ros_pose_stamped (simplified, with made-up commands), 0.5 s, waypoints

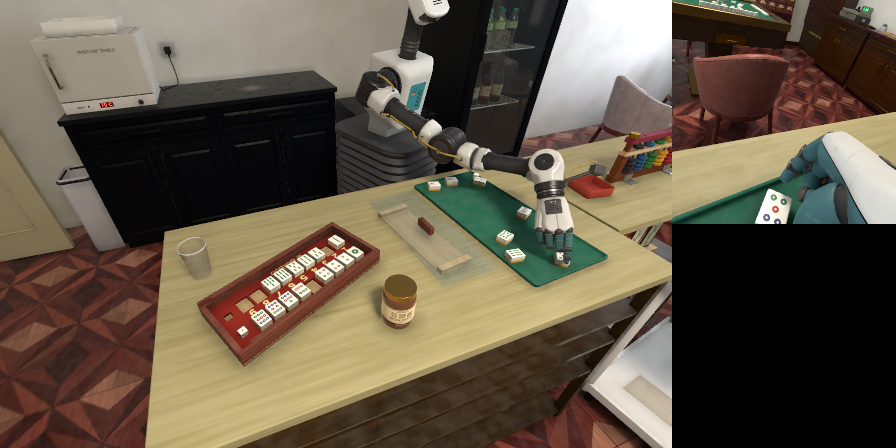R 799 -227 42, 37 9 -92, 44 -90 9, 30, tips 15 15 124, 15 78 126, 6 44 74, -10 40 66, -21 39 60. Base. Camera 928 -1060 611, -63 50 -60, 64 77 -3
pose: {position: {x: 0.7995, y: -0.2274, z: 0.0425}, orientation: {x: 0.954, y: 0.228, z: 0.196, w: 0.000}}
gripper: {position: 0.0305}
thumb: {thumb_x: 0.0150, thumb_y: 0.0155, thumb_z: 0.1242}
index: {index_x: 0.0153, index_y: 0.0781, index_z: 0.1255}
middle: {middle_x: 0.0063, middle_y: 0.0438, middle_z: 0.0738}
ring: {ring_x: -0.0099, ring_y: 0.0402, ring_z: 0.0658}
little: {little_x: -0.0215, little_y: 0.0388, little_z: 0.0595}
base: {forward: 0.0000, left: 0.0000, turn_left: 0.000}

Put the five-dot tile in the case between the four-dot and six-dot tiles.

pose: {position: {x: 0.7997, y: -0.2263, z: 0.0286}, orientation: {x: 0.955, y: 0.224, z: 0.196, w: 0.001}}
gripper: {position: 0.0286}
thumb: {thumb_x: 0.0150, thumb_y: 0.0180, thumb_z: 0.1242}
index: {index_x: 0.0153, index_y: 0.0758, index_z: 0.1255}
middle: {middle_x: 0.0063, middle_y: 0.0438, middle_z: 0.0739}
ring: {ring_x: -0.0100, ring_y: 0.0403, ring_z: 0.0654}
little: {little_x: -0.0209, little_y: 0.0389, little_z: 0.0589}
base: {forward: 0.0000, left: -0.0001, turn_left: 0.000}
